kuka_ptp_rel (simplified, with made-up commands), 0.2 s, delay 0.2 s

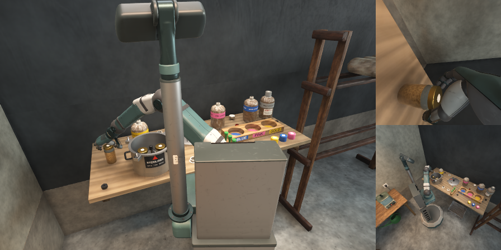R joints -60 44 83 4 -49, 431 619 108, 57 7 -82, -13 99 0, 68, tips 15 5 125, 23 89 126, 6 89 125. Torso joints 570. Base. Camera -577 114 762, 89 3 -46, 2 -100 -4

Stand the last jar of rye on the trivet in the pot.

GRIP(54.6)
SET_thumb({thumb_x 0.1, thumb_y 2.9, thumb_z 0.0})
SET_index({index_x -0.2, index_y -3.6, index_z 0.0})
SET_middle({middle_x 0.0, middle_y -4.1, middle_z 0.0})
